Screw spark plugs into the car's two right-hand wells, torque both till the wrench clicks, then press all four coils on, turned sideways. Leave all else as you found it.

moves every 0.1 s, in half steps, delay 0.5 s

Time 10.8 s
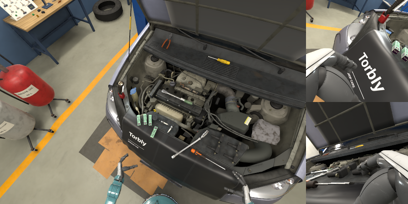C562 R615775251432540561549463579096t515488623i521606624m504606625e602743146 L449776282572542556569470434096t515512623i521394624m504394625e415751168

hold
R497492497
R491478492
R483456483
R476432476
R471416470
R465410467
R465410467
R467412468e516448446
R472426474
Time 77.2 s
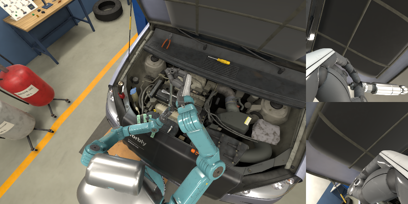C562 R515614349429500571571500571000t517544623i517552624m507545562e558675266 L522704346533409473437500422001t517466606i520444608m506455563e424759327

hold
L502494499
L502494499
L499494498
L500494500
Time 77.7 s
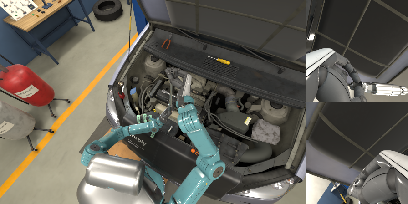C562 R515614348429500571571500571000t517544623i517552624m507545562e558675266 L522703346533409473437500422002t517466606i520443609m506455563e424759327

hold
hold
hold
L499492498
L499490498
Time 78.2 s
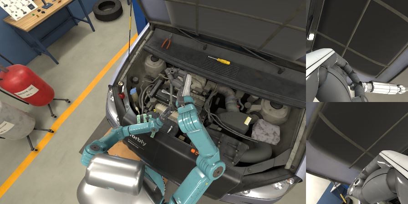C562 R515614349429500571571500571000t517544623i517552624m507545562e558675266 L522702346533409473437500422002t518466606i518443608m506455563e424759327

hold
L502492499
hold
hold
hold
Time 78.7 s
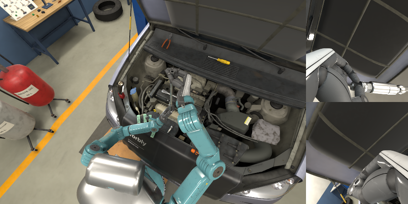C562 R515614349429500571571500571000t517544623i517552624m507545562e558675266 L522702346533409473437500422002t518466606i518443608m506455563e424759327

L500490500
L500488500
Rt504534480
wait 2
L502490499
L502486499
hold
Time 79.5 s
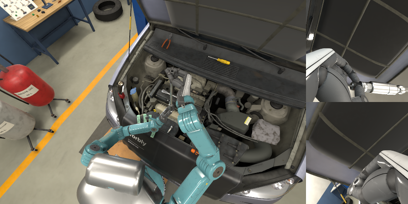C562 R515613348429500571571500571000t517544623i517552624m507545562e558675266 L522701346533409473437500422002t518466606i518443608m506455563e424759327

hold
hold
hold
hold
L502498499
L500494500
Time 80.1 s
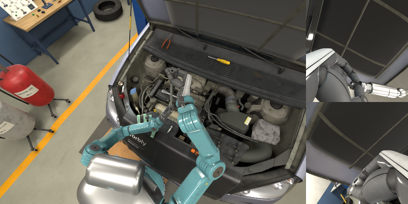C562 R515614348429500571571500571000t517544623i517552624m507545562e558674266 L522700346532409473437501422002t518466606i518443608m506455563e424759328

hold
hold
Ri508466477
L502498499
hold
Rt503534480
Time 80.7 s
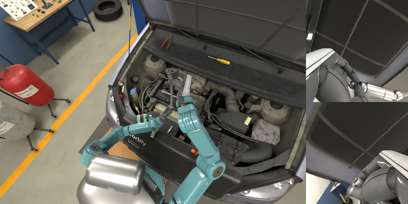C562 R515614349429500571571500571000t517544623i517552624m507545562e558675266 L522699346532409473437501422002t518466606i518442608m506455563e425759328

Lt502494498i502510494
L500494500
L500492500
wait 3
L500492500
L500490500
hold
hold
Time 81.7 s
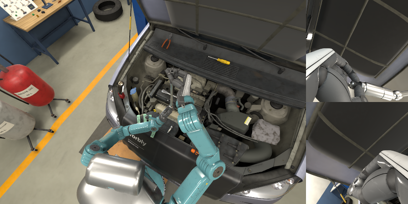C562 R515614349429500571571500571000t517544623i517552624m507545562e558675266 L522699346533409473437501422002t518466606i518442609m506455563e425759328

hold
L502492499
L502490499
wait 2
L499494498
hold
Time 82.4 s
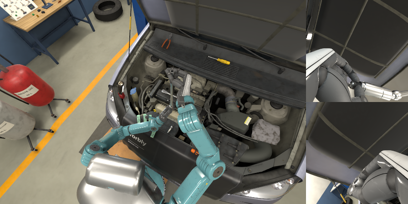C562 R515614349429500571571500571000t517544623i517552624m507545562e558675266 L522698346533409473437501422002t518466606i518442609m506455563e425759328

hold
hold
L500492500
L500490500
L502490499t502495500i502511493
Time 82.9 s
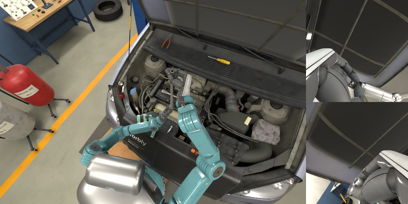C562 R515614348429500571571500571000t517544623i517552624m507545562e558675266 L522697346533409473437501422002t517466606i518442609m506455563e425759328

hold
hold
Rt503534480
hold
hold
L497500500
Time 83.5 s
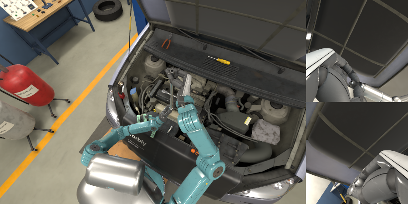C562 R515614348429500571571500571000t517544623i517552624m507545562e558675266 L522696346532409473437501422002t516466605i518442609m506455563e425759328

L497504500
L496508498
L496508498
L496508498t504494499
L497508500
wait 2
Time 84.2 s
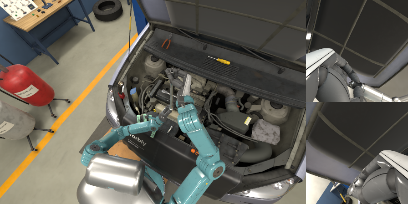C562 R515614349429500571571501571000t517544623i517552624m507545562e558675266 L521697346532409473437501422002t516466606i518442609m506455563e425759328

L500500500
hold
hold
hold
L500502500
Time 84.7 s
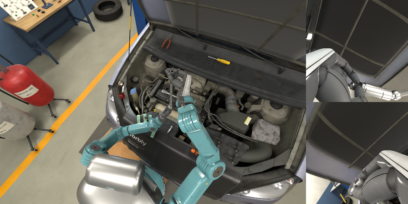C562 R515614349429500571571501571000t516544623i517552624m507545562e558675266 L521699346532409473437501422002t517467607i518443609m506455563e423759327

L500504500
hold
hold
hold
hold
hold
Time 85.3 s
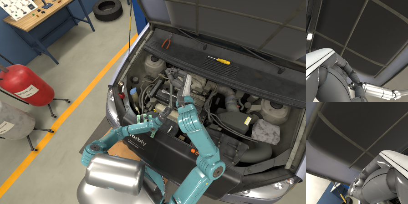C562 R515614349429500571571500571000t516544623i517552624m507545562e558675266 L521699346532409473437501422002t517467607i518443608m506455563e423759327

L499502498
L499504498
hold
hold
hold
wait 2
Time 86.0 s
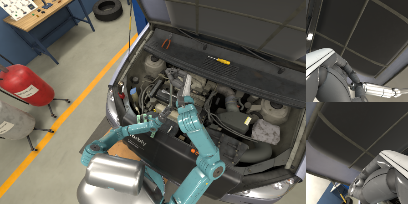C562 R515614349429500571571500571000t515544623i517552624m507545562e558675266 L520700346532409473437500422003t518467607i518444608m506455563e423759327

L500502500
L500504500
Rt506533481
hold
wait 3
L502500499494500502500
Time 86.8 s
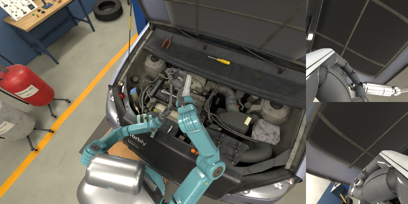C562 R515614349429500571571500571000t514544623i517552624m507545562e558675266 L520700346533409473437500422003t518467607i519444608m506455563e423760327

L502500499486500505500
L500500500483500505500
L499500498484500506500
Rt507534480 L499500498484500506500
L499500498484500506500
L500500500490500504500
L500500500496500501500
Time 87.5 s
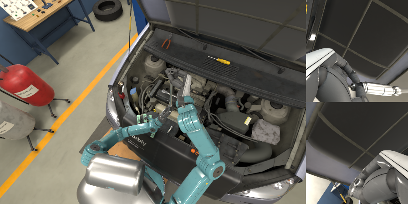C562 R515614349429500571571500571000t515544623i517552624m507545562e558675266 L521700346534409477437496422003t519467608i519444608m506455563e423761325

L500500500t500492497
hold
hold
L500500500504500499500
L500500500507500499500
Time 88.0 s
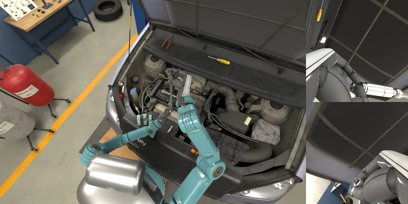C562 R515614349429500571571500571000t515544623i517552624m507545562e558675266 L521700346538408489438483424003t519467607i519444608m506455563e425767315

L501500502504500499500
hold
hold
hold
Rt508534480
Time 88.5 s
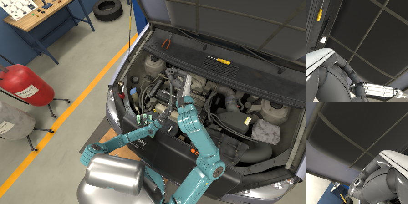C562 R515614349429500571571500571000t515544623i517552624m507545562e558675266 L521700346537408489437484424003t518467607i519444608m506455563e425767316

hold
Lt500494497i501507495
Lt500498499i500502499
Lt500501500i500499500
Lt500502500
L499500498t500503500i500498500
Lt500503500i500497500
Lt500506501i499493500m500500502
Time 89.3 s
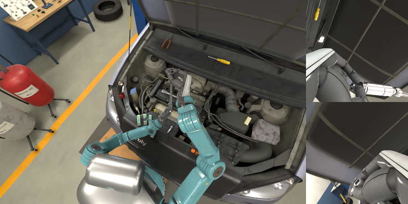C562 R515614349429500571571500571000t515544623i517552624m507545562e558675266 L521700346537408487437486423003t518467607i519444608m506455563e424766318

Lt499508501i499490500m500501506
Lt499504499m500500506
Lt499500498m500500506
Lm500500505
Lm500501504
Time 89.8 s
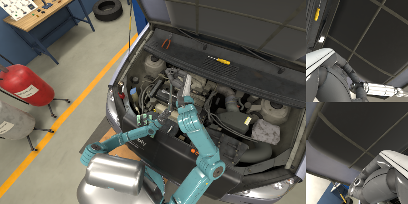C562 R515614349429500571571500571000t515544623i517552624m507545562e558675266 L521700346537408487437486423007t518470607i518442608m506455563e424766317

Lm500501503
hold
hold
hold
hold
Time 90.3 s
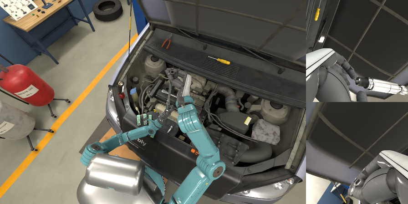C562 R515614349429500571571500571000t515544623i517552624m507545562e558675266 L521700346537408487437486423016t517475606i517432608m506456571e424766317

hold
hold
L496508501
L491518502
L481528506
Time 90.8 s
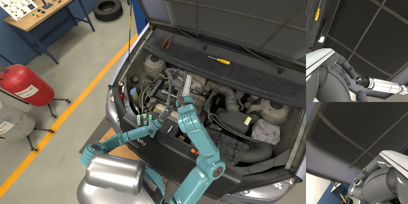C562 R515614349429500571571500571000t515544623i517552624m507545562e558675266 L521700346537408487437486423015t517475606i517432608m506457574e424766317

L473532508
L463530509
Rt508534480 L458524510
L464516508
L474508507502500499500
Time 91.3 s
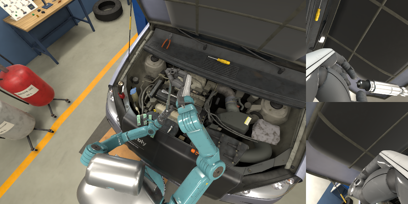C562 R515614349429500571571500571000t515544623i517552624m507545562e558675266 L520702346537408487437486423015t517475606i517432608m506457574e423766318

L487504503
hold
hold
hold
hold
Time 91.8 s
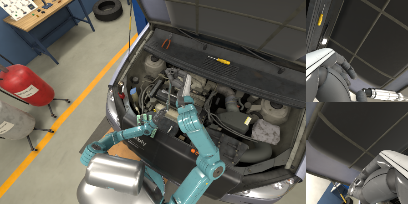C562 R515614349429500571571500571000t516544623i517552624m507545562e558675266 L511709349537408487437485423015t517475606i517432608m506457574e412766320

hold
hold
hold
R509502495500502500500 L496502501507500508500
R518504490500504500500 L490506501512498516500
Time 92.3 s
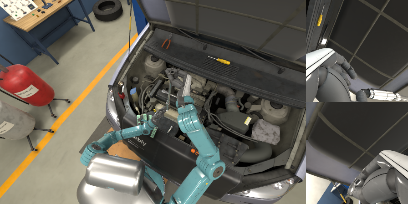C562 R515614349429500571571500571000t516544623i517552624m507545562e558675266 L509710349537408487437486423015t517475606i517432608m506457574e410765321

R530510482499508498500 L483510505521496530500
R541514474499512498500 L477514504530496540500
R549514471500514500500 L474514504537496548500
R552516471500516500500 L473514505539496551500
R553518470500516500500e533514465 L473514505539496551500e458478513
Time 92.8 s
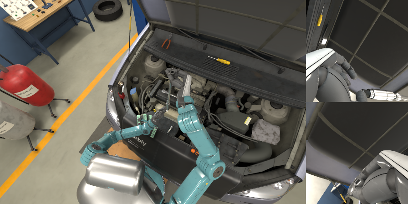C562 R515615348430500571571500570000t516544623i517552624m507545562e559675266 L509710349538409485438486423015t517475606i517432608m506457574e409765322

R552518468500514500500 L474514504541494549500e456486499
R553518470499514498500 L476514503539494551500
R552516468499514498500 L477512501539496551500
R552518471500516500500 L477514501539496551500
R552518471500516500500 L483514502539496551500
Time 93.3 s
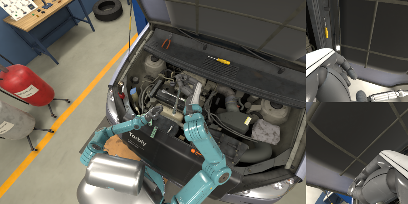C562 R527618343438500578578500562000t516544623i517552624m507545562e566679261 L504714349569436466446486417015t517475606i517432608m506457574e392759326

R553518470500514500500 L494518500538498552500
R553516470500514500500 L507522499536500553500
R553518470499516498500 L526530499535504555500
R552518471499516498500 L540534497533508556500
R552518471500514500500e518514460 L550538496530510556500
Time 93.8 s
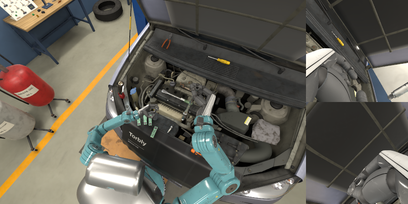C562 R541623335449500586586500551000t516544623i517552624m507545562e573684252 L499720350589488455454494411015t517475606i517432608m506457574e382754328

R552518471500514500500 L551540495530510556500
R553518470500516500500 L550538493531514550500
R552518471500516500500 L546536495533522543500
R552518471500514500500 L537532497532534530500
R552516471499514498500 L530528498529544517500
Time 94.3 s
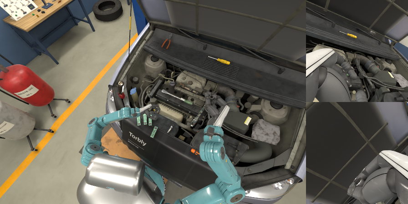C562 R555629327462500592592500538000t516544623i517552624m507545562e579689243 L502729349580544459454501411015t517475606i517432608m506457574e388743340

R552516471497516500500 L524524497526552509500
R549516471498516501500e508508461 L521522497525556505500
R552518471500516500500 L521522497525558505500
R552518471500516500500 L523522496525560505500
R552518471500514500500 L521522497525560505500
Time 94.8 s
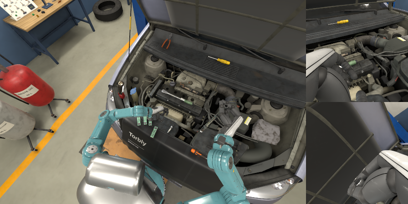C562 R570634319475500597597500525000t516544623i517552624m507545562e583694233 L514741349546582467438504422015t517475606i517432608m506457574e409734349

R552518471500514500500 L521522497525560505500
R552516471500516500500 L520522496525560505500
R552518471500516500500 L522522494525560505500
R552518471500516500500t507534480 L520522496525560502500
R552516471500516500500e500506460 L520522496527558503500
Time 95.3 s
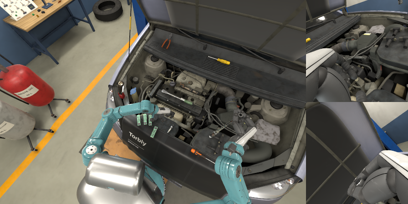C562 R584638312489500599599500511000t516544623i517552624m507545562e585697223 L519747348524592470407512464015t517475606i517432608m506457574e416730350

R549516473500514500500 L519522494525556505500
R546516473499514498500 L516520494522552504500
R535512480500510500500 L512516495517540504500
R522506486500508500500 L509510498513528502500
R509502495
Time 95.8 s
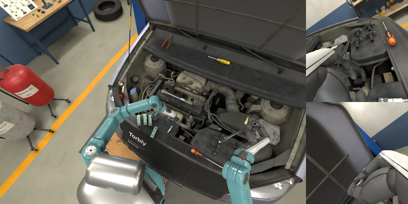C562 R599644304503500600600500497000t516544623i517552624m507545562e586701214 L524753348507598483403511521015t517475606i517432608m506457574e430726349

L500502500503504500500
hold
L500500500
hold
hold
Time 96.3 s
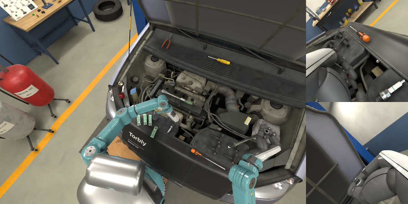C562 R610647298513500599599500487000t516544623i517552624m507545562e585702207 L528758347500600499419500559015t517475606i517432608m506457574e443722346

hold
hold
hold
hold
hold
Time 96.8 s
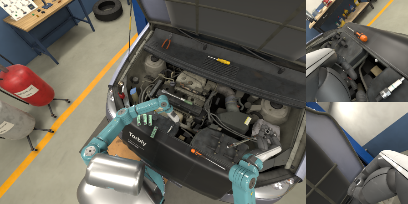C562 R610647298514500599599499486000t516544623i517552624m507545562e585702207 L528759347500600500420500560015t517475606i517432608m506457574e444722345

hold
hold
hold
hold
hold
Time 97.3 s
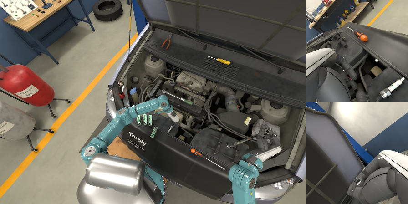C562 R610647298514500599599499486000t516544623i517552624m507545562e585702207 L528759347500600500420500560015t517475606i517432608m506457574e444722345

hold
hold
hold
hold
hold
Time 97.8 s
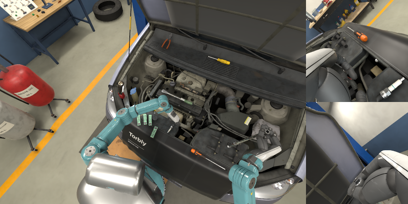C562 R610647298514500599599499486000t516544623i517552624m507545562e585702207 L528759347500600500420500560015t517475606i517432608m506457574e444722345

hold
hold
hold
hold
hold
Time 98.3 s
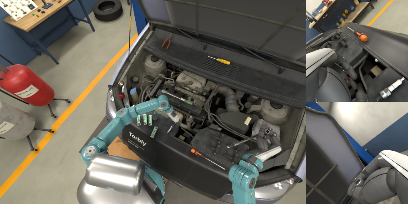C562 R610647298514500599599499486000t516544623i517552624m507545562e585702207 L528759347500600500420500560015t517475606i517432608m506457574e444722345

hold
hold
hold
L500506500
L498516501
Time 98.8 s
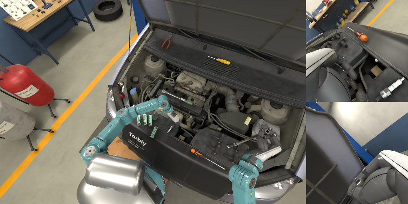C562 R610647298514500599599499486000t516544623i517552624m507545562e585702207 L528759347500600500420500560015t517475606i517432608m506457574e444722345

L498528501
L498538501
L500544500
L500546503
L500546503
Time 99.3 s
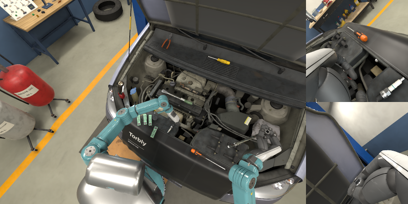C562 R610647298514500599599499486000t516544623i517552624m507545562e585702207 L528759347500600500420500560015t517475606i517432608m506457574e444722345

L498544501499500498500
L499540498
L500534500
L500526500
L500518500
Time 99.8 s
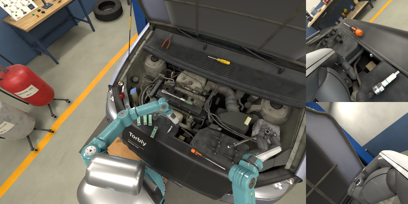C562 R610647298514500599599499486000t516544623i517552624m507545562e585702207 L528769348500600500420500560015t517475606i517432608m506457574e443727344

hold
hold
hold
hold
L500500500
